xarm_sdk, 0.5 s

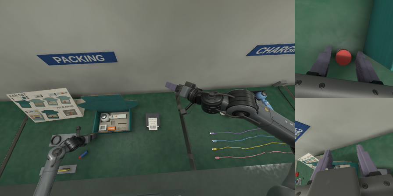R 502 -153 451, 71 50 -50, 12 -78 -61, 54. L 320 461 28, 31 0 -95, 1 -100 0, 52. Base. Camera 222 -4 899, 44 -3 -90, -6 -100 0
right.set_servo_cartesian([502.1, -153.2, 450.5, -129.4, -38.0, -28.1])
right.set_gripper_position(493)
left.set_servo_cartesian([320.1, 460.7, 28.3, 179.8, -17.9, 0.5])
left.set_gripper_position(474)
base.move(0.0, 0.0, 0.0)

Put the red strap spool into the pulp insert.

right.set_servo_cartesian([502.1, -153.1, 450.4, -129.4, -38.0, -28.1])
left.set_servo_cartesian([320.1, 460.7, 28.4, 179.8, -17.9, 0.5])
left.set_gripper_position(392)
base.move(0.0, 0.1, 0.0)
